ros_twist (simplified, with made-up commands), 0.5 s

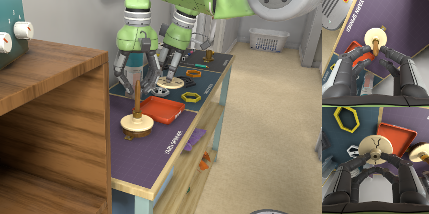R 518 -6 98, 24 9 -97, -36 93 0, 19, tips 19 -17 146, 18 18 146, -18 6 142, -18 -6 142. L 497 154 113, 0 0 -100, 66 75 0, 20, tips 19 18 146, 18 -18 147, -18 -18 146, -18 18 147. Camera 83 694 386, 48 -76 -43, -83 -56 5

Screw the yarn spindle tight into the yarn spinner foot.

right_twist: {linear: {x: 0.000, y: 0.000, z: 0.000}, angular: {x: 0.00, y: 0.00, z: 0.00}}
right_gripper: {position: 0.004}
right_thumb: {thumb_x: 0.000, thumb_y: 0.000, thumb_z: 0.000}
right_index: {index_x: 0.000, index_y: 0.000, index_z: 0.000}
right_middle: {middle_x: 0.000, middle_y: 0.000, middle_z: 0.000}
right_ring: {ring_x: 0.000, ring_y: 0.000, ring_z: 0.000}
left_twist: {linear: {x: 0.004, y: 0.038, z: 0.000}, angular: {x: 0.00, y: 0.01, z: 2.25}}
left_gripper: {position: 0.020}
left_thumb: {thumb_x: 0.000, thumb_y: 0.000, thumb_z: 0.000}
left_index: {index_x: 0.000, index_y: 0.000, index_z: 0.000}
left_middle: {middle_x: 0.000, middle_y: 0.000, middle_z: 0.000}
left_ring: {ring_x: 0.000, ring_y: 0.000, ring_z: 0.000}
